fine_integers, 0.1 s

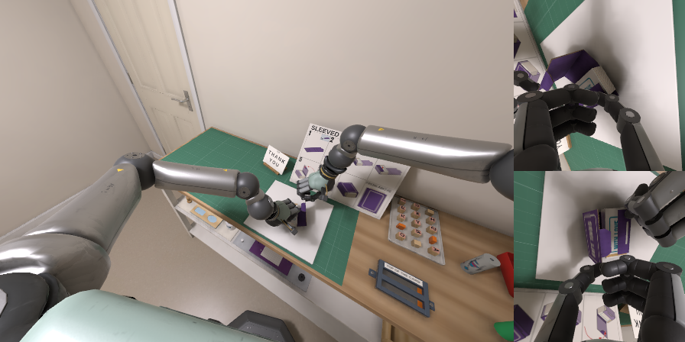R 587 -95 101, -3 24 -97, -5 97 24, 0, tips 0 0 145, 23 11 108, 0 12 109, -23 11 108. L 506 -20 53, 41 -37 -83, -61 56 -55, 0, tips 0 0 145, 23 -11 108, 0 -12 109, -23 -11 108. Base. Camera 134 17 666, 70 15 -70, 21 -98 0
58667,-9544,10084,896,-30987,-3787,0,0,-8,14508,2303,1085,10811,0,1153,10866,-2303,1075,10835,50607,-1951,5283,-11265,25640,-7746,0,0,-6,14453,2303,-1076,10846,0,-1164,10860,-2303,-1076,10846,0,0,0

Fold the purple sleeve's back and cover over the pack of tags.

58910,-9519,9985,1048,-31041,-3819,3,0,80,14426,2303,1070,10826,0,1141,10874,-2303,1097,10877,50529,-1985,5083,-11425,25674,-7594,719,0,1287,14990,2303,-1087,10838,0,-1152,10863,-2303,-1087,10838,-1,5,0
